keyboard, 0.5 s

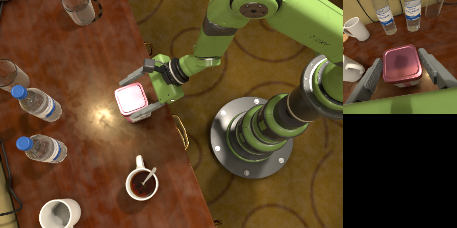R -115 820 212, -80 52 -30, -35 0 93, 81. Camera 935, -1 98 21, 100 1 0

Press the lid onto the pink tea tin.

> r8 z22
